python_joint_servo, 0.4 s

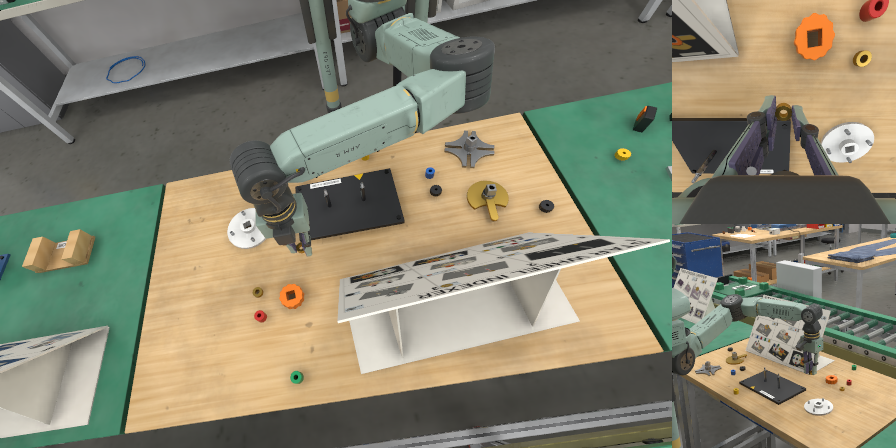R joints -18 106 89 91 73 91 106, 698 -263 78, 0 0 -100, 0 -100 0, 20. Torso joints 607. Base. Camera 1009 -138 674, -50 -6 -86, 13 98 -14
arm.servo_j([-0.311, 1.858, 1.548, 1.591, 1.282, 1.590, 1.858])
arm.gripper.move(0.020)
torso.move(0.607)
base.move(0.000, 0.000, 0.000)

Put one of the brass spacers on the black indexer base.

arm.servo_j([-0.518, 1.921, 1.387, 1.934, 1.179, 1.616, 1.700])
arm.gripper.move(0.000)
